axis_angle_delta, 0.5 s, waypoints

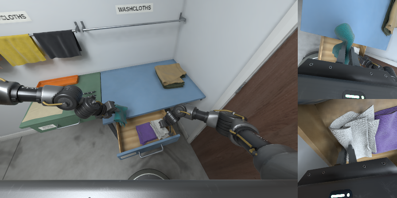R 503 -118 715, 19 13 -97, -31 95 7, 8. L 493 201 946, 47 -32 -82, 27 -83 48, 13. Base. Head 0 50. Camera 127 0 1503, 64 0 -77, 0 -100 0

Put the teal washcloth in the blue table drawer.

right position: -0.2 0.4 0.2; rotation: 1.00 -0.04 -0.03 0.4; gripper: 2.9
left position: 0.0 0.0 0.0; rotation: -0.31 0.22 0.93 0.2; gripper: 0.7
base: 0.0 0.0 0.0
head: 0.1 0.0
